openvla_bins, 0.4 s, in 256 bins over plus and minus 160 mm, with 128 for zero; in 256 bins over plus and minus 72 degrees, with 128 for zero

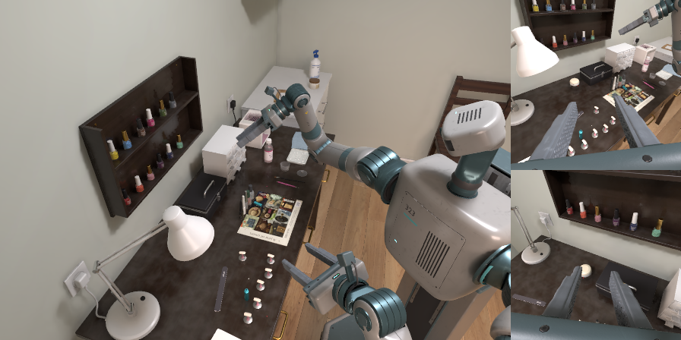R -54 -106 1290, -78 59 21, -9 -44 89, 45. L 105 210 852, -44 -16 88, 81 -49 32, 60. Camera 1094, 0 -79 -62

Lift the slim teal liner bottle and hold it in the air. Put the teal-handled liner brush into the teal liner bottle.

147 171 177 128 149 121 90 104 168 190 124 120 125 120
